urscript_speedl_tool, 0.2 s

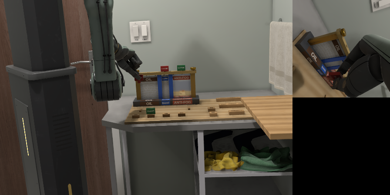R -55 255 1559, 58 82 4, 15 -15 98, 0, tips 19 42 148, 22 63 150, 8 54 76, -13 51 68. Base. Camera 444, -2 23 97, 100 7 0

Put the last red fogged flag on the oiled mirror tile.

speedl(in_tool([-0.088, 0.206, -0.079, -0.02, -0.02, 0.06]), a=5)
rq_move(255)
set_thumb([0.000, 0.000, 0.000])
set_index([0.000, 0.000, 0.000])
set_middle([0.000, 0.000, 0.000])
set_ring([0.000, 0.000, 0.000])
set_base([0.000, 0.000, 0.00])
